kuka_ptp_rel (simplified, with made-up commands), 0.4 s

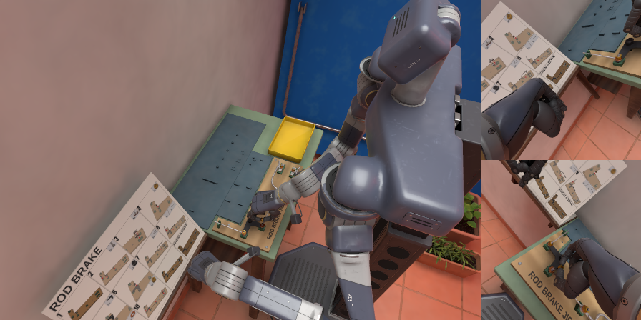R joints -11 8 -62 105 -24 -85 52, 294 102 44, 3 1 -100, 94 33 3, 0, tips 17 35 106, 19 56 108, 6 45 63, -10 42 56, -22 41 51. L joints -66 -50 76 111 66 -60 -29, 362 338 66, -1 0 -100, -90 43 1, 0, tips 21 -44 80, 18 -47 124, 6 -44 74, -10 -40 66, -22 -39 60. Torso joints 658. Base. Camera 138 635 1005, 26 -59 -76, -92 -39 0

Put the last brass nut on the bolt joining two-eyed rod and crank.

R: PTP_REL {A1 -1.57, A2 1.06, A3 -0.27, A4 -1.12, A5 -0.14, A6 -0.99, A7 2.75}
R: GRIP(0.0)
